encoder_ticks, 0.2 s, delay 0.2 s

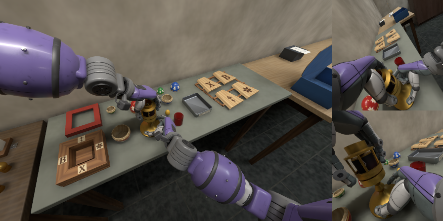R joints 34 24 -45 119 -20 -58 114, 486 -8 834, 47 66 -59, 82 -57 1, 47, tips 23 5 124, 19 90 125, 6 44 73, -10 41 65. L joints 139 30 -126 111 79 -26 33, 486 0 931, -1 0 -100, -56 83 1, 63, tips 15 -8 124, 21 -86 126, 4 -85 125, -13 -86 121. Torso joints 414. Base. Head -10 49. Camera 168 -13 1293, 65 -11 -75, -17 -99 0
2434,2324,1534,3403,1816,1388,3341,47,23,5,124,19,90,125,6,44,73,-10,41,65,3628,2387,609,3308,2942,1747,2419,63,15,-8,124,21,-86,126,4,-85,125,-13,-86,121,414,0,0,2048,1939,2601

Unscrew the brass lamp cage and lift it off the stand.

2433,2324,1531,3390,1821,1388,3340,43,15,8,124,15,87,125,6,44,72,-10,41,65,3500,2424,761,3188,3320,1630,1752,63,15,-7,124,21,-86,125,4,-86,125,-13,-86,121,415,0,0,2048,1938,2601
